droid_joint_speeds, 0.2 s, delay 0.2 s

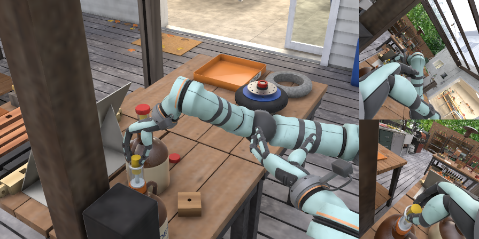R joints 110 35 -30 57 76 -115 101, 764 -134 308, 19 30 -93, 88 -48 2, 20, tips 13 21 105, 17 53 105, 3 54 106. L joints 131 87 -78 125 -10 3 -129, 458 9 468, -30 -94 17, -94 32 9, 81, tips 13 10 103, 18 -89 104, 3 -89 105. Torso joints 104. Base. Camera 640 616 898, 2 -84 -54, -100 0 -2

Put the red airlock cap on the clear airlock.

[-0.49, 0.49, 0.21, 0.81, 0.45, -0.46, 0.29, 0.38, 0.000, -0.054, 0.000, 0.000, 0.055, 0.000, 0.000, 0.055, 0.000, 0.00, 0.00, 0.00, 0.00, 0.00, 0.00, 0.00, 0.00, 0.000, 0.000, 0.000, 0.000, 0.000, 0.000, 0.000, 0.000, 0.000, 0.000, 0.000, 0.000, 0.00]
